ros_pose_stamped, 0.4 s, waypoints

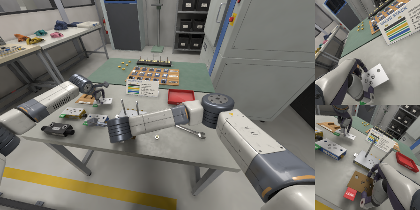R 468 141 39, 4 20 -98, 99 -17 0, 31, tips 16 16 112, 18 77 114, 6 45 63, -10 43 57, -22 42 52. L 714 324 42, 0 0 -100, -99 -10 0, 30, tips 16 -16 113, 18 -77 114, 6 -45 63, -10 -42 56, -22 -42 51. Base. Head -2 43. Camera 134 -3 533, 73 -3 -68, -4 -100 0
right_pose: {position: {x: 0.4676, y: 0.1408, z: 0.0390}, orientation: {x: -0.761, y: -0.640, z: -0.080, w: 0.067}}
right_gripper: {position: 0.0306}
right_thumb: {thumb_x: 0.0160, thumb_y: 0.0155, thumb_z: 0.1125}
right_index: {index_x: 0.0182, index_y: 0.0768, index_z: 0.1144}
right_middle: {middle_x: 0.0061, middle_y: 0.0454, middle_z: 0.0632}
right_ring: {ring_x: -0.0100, ring_y: 0.0426, ring_z: 0.0567}
right_little: {little_x: -0.0219, little_y: 0.0420, little_z: 0.0515}
left_pose: {position: {x: 0.7136, y: 0.3236, z: 0.0416}, orientation: {x: 0.743, y: -0.669, z: -0.002, w: 0.001}}
left_gripper: {position: 0.0302}
left_thumb: {thumb_x: 0.0160, thumb_y: -0.0158, thumb_z: 0.1130}
left_index: {index_x: 0.0183, index_y: -0.0769, index_z: 0.1144}
left_middle: {middle_x: 0.0062, middle_y: -0.0451, middle_z: 0.0628}
left_ring: {ring_x: -0.0104, ring_y: -0.0423, ring_z: 0.0561}
left_little: {little_x: -0.0220, little_y: -0.0417, little_z: 0.0507}
base: {forward: 0.0000, left: 0.0000, turn_left: 0.000}
head: {pan: -0.043, tilt: 0.749}

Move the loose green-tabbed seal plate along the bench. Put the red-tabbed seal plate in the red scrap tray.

right_pose: {position: {x: 0.4733, y: 0.0188, z: 0.0783}, orientation: {x: -0.725, y: -0.681, z: -0.078, w: 0.070}}
right_gripper: {position: 0.0150}
right_thumb: {thumb_x: 0.0183, thumb_y: 0.0428, thumb_z: 0.1033}
right_index: {index_x: 0.0201, index_y: 0.0512, index_z: 0.1027}
right_middle: {middle_x: 0.0061, middle_y: 0.0454, middle_z: 0.0631}
right_ring: {ring_x: -0.0100, ring_y: 0.0425, ring_z: 0.0569}
right_little: {little_x: -0.0215, little_y: 0.0420, little_z: 0.0515}
left_pose: {position: {x: 0.5991, y: 0.2918, z: 0.0960}, orientation: {x: 0.699, y: -0.715, z: -0.003, w: 0.001}}
left_gripper: {position: 0.0147}
left_thumb: {thumb_x: 0.0178, thumb_y: -0.0433, thumb_z: 0.1041}
left_index: {index_x: 0.0199, index_y: -0.0513, index_z: 0.1032}
left_middle: {middle_x: 0.0062, middle_y: -0.0451, middle_z: 0.0627}
left_ring: {ring_x: -0.0106, ring_y: -0.0425, ring_z: 0.0559}
left_little: {little_x: -0.0216, little_y: -0.0417, little_z: 0.0506}
